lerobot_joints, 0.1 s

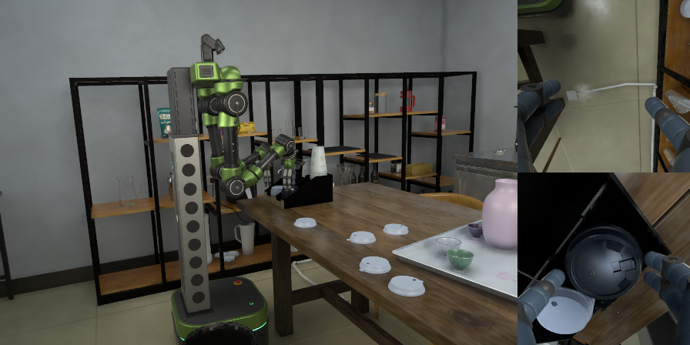R joints -10 -8 135 24 -94 149, 402 -118 867, 0 0 -100, -65 -76 0, 84, tips 0 -51 146, 12 50 147, -12 50 147. L joints 16 -1 113 -36 -91 -123, 444 389 784, 0 0 -100, 17 98 0, 88, tips 0 53 146, 12 -52 147, -12 -52 147. Torso joints 549. Base. Camera -363 -1942 1276, 31 94 -17, 95 -32 -5
{"right_j1.pos": -10.0, "right_j2.pos": -8.4, "right_j3.pos": 135.4, "right_j4.pos": 24.2, "right_j5.pos": -93.7, "right_j6.pos": 149.1, "right_grip.pos": 66, "right_thumb_x.pos": 0.0, "right_thumb_y.pos": -50.7, "right_thumb_z.pos": 145.6, "right_index_x.pos": 11.5, "right_index_y.pos": 50.0, "right_index_z.pos": 146.9, "right_middle_x.pos": -11.5, "right_middle_y.pos": 50.3, "right_middle_z.pos": 147.0, "left_j1.pos": 15.6, "left_j2.pos": -0.9, "left_j3.pos": 112.6, "left_j4.pos": -35.6, "left_j5.pos": -91.3, "left_j6.pos": -123.1, "left_grip.pos": 70, "left_thumb_x.pos": 0.0, "left_thumb_y.pos": 53.4, "left_thumb_z.pos": 145.7, "left_index_x.pos": 11.5, "left_index_y.pos": -52.4, "left_index_z.pos": 146.8, "left_middle_x.pos": -11.5, "left_middle_y.pos": -52.0, "left_middle_z.pos": 146.8, "t1.pos": 549.4, "forward.pos": 0.0, "left.pos": 0.0, "turn_left.pos": 0.0}

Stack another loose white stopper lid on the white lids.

{"right_j1.pos": -6.4, "right_j2.pos": -6.1, "right_j3.pos": 140.5, "right_j4.pos": 25.1, "right_j5.pos": -100.7, "right_j6.pos": 151.7, "right_grip.pos": 74, "right_thumb_x.pos": 0.0, "right_thumb_y.pos": -55.9, "right_thumb_z.pos": 145.5, "right_index_x.pos": 11.5, "right_index_y.pos": 55.0, "right_index_z.pos": 146.8, "right_middle_x.pos": -11.5, "right_middle_y.pos": 54.8, "right_middle_z.pos": 146.9, "left_j1.pos": 15.6, "left_j2.pos": -0.9, "left_j3.pos": 112.7, "left_j4.pos": -35.6, "left_j5.pos": -91.3, "left_j6.pos": -123.1, "left_grip.pos": 70, "left_thumb_x.pos": 0.0, "left_thumb_y.pos": 53.0, "left_thumb_z.pos": 145.6, "left_index_x.pos": 11.5, "left_index_y.pos": -52.7, "left_index_z.pos": 146.8, "left_middle_x.pos": -11.5, "left_middle_y.pos": -51.8, "left_middle_z.pos": 146.8, "t1.pos": 549.5, "forward.pos": 0.1, "left.pos": 0.0, "turn_left.pos": 0.0}
